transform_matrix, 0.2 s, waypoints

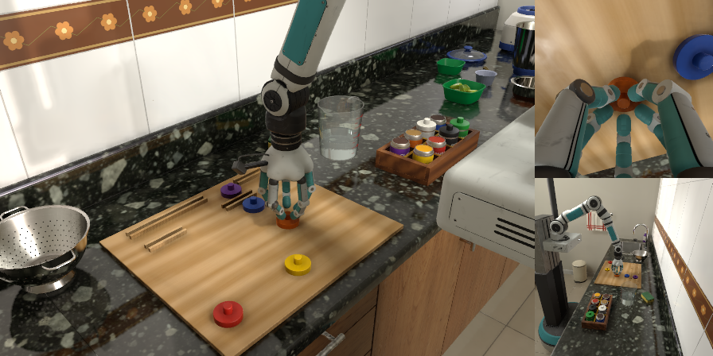R 554 52 897, 0 0 -100, 17 -98 0, 26, tips 0 -21 147, 20 -7 146, 13 17 146, -12 17 147, -20 -7 147. Base. Camera -30 664 1463, 63 -60 -50, -70 -71 -3
matrix: 0.985 0.173 -0.003 0.554 0.173 -0.985 -0.003 0.052 -0.004 0.002 -1.000 0.897; gripper: 0.026; thumb: 0.000 -0.021 0.147; index: 0.020 -0.007 0.146; middle: 0.013 0.017 0.146; ring: -0.012 0.017 0.147; little: -0.020 -0.007 0.147
base: 0.000 0.000 0.000

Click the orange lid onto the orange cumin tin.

matrix: 0.985 0.173 0.000 0.553 0.173 -0.985 -0.003 0.052 -0.001 0.003 -1.000 0.891; ring: -0.013 0.018 0.147; little: -0.021 -0.007 0.147
